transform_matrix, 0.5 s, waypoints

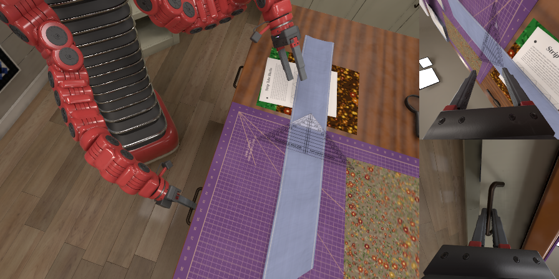R 759 61 49, 53 54 -65, 46 46 76, 11. L 583 484 309, 78 9 -62, -62 13 -77, 60. Camera 867 -1 848, -35 25 -90, 46 89 7
right matrix: -0.711 0.461 0.532 0.759 0.703 0.464 0.538 0.061 0.001 0.757 -0.654 0.049; gripper: 0.011
left matrix: -0.012 -0.624 0.782 0.583 -0.987 0.133 0.091 0.484 -0.161 -0.770 -0.617 0.309; gripper: 0.060

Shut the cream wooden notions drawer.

right matrix: -0.714 0.449 0.537 0.761 0.700 0.459 0.547 0.063 -0.001 0.767 -0.642 0.052; gripper: 0.026
left matrix: -0.012 -0.619 0.785 0.583 -0.986 0.137 0.093 0.485 -0.165 -0.773 -0.612 0.309
